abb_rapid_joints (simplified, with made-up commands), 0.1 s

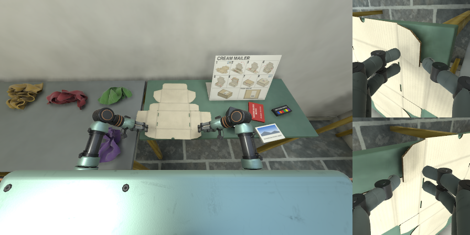R joints -5 13 110 47 -94 -81, 408 -161 57, 9 56 -83, -5 83 55, 30, tips 0 -24 146, 12 23 147, -12 23 147. L joints -4 21 106 55 -92 -83, 411 201 56, 7 -56 -82, 7 83 -56, 29, tips 0 24 145, 12 -23 147, -12 -23 147. Torso joints 766. Base. Head 0 60. Camera 118 0 711, 50 0 -87, 0 -100 0
T_ROB_R: MoveAbsJ [-5.2,12.9,109.8,46.5,-93.8,-81.2], v10, fine, tool0;
T_ROB_R: g_MoveTo 29.6;
T_ROB_R: Set_thumb [0.0,-23.7,145.6];
T_ROB_R: Set_index [11.5,23.0,146.6];
T_ROB_R: Set_middle [-11.5,23.0,146.6];
T_ROB_L: MoveAbsJ [-4.2,21.4,106.5,55.1,-91.6,-82.7], v10, fine, tool0;
T_ROB_L: g_MoveTo 29.3;
T_ROB_L: Set_thumb [0.0,23.8,145.2];
T_ROB_L: Set_index [11.5,-22.6,146.9];
T_ROB_L: Set_middle [-11.5,-22.6,146.9];
Set_torso [766.3];
Set_base [0.0,0.0,0.0];
Set_head [0.0,60.0];

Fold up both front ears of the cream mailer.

T_ROB_R: MoveAbsJ [-5.7,12.0,106.6,45.5,-91.2,-84.0], v150, fine, tool0;
T_ROB_R: g_MoveTo 30.0;
T_ROB_R: Set_thumb [0.0,-24.0,145.8];
T_ROB_R: Set_index [11.5,23.3,146.7];
T_ROB_R: Set_middle [-11.5,23.3,146.7];
T_ROB_L: MoveAbsJ [-4.5,19.8,103.3,53.4,-89.7,-85.7], v150, fine, tool0;
T_ROB_L: g_MoveTo 29.6;
T_ROB_L: Set_thumb [0.0,24.0,145.2];
T_ROB_L: Set_index [11.5,-22.9,146.9];
T_ROB_L: Set_middle [-11.5,-22.9,146.9];
Set_base [0.1,0.0,0.0];
Set_head [0.0,59.9];
